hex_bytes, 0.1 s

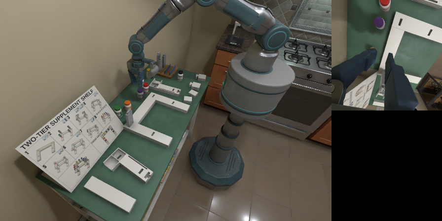R -128 650 827, 0 100 0, 90 0 -43, 26. Base. Camera 844, 3 72 69, 100 -4 0

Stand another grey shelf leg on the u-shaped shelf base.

92E7B87FE800800800B67800800800
